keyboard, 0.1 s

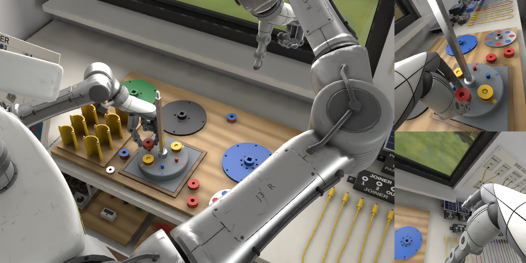R 170 613 837, 0 100 0, 80 0 60, 71, tips 9 -10 133, 17 108 136, 7 47 81, -11 43 72. L -144 997 932, 6 97 -25, -99 3 -14, 14, tips 15 -29 134, 16 -70 135, 7 -49 68, -12 -46 60. Camera 1086, 0 72 70, 100 0 0

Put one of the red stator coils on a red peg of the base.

L> d1 f2 x14
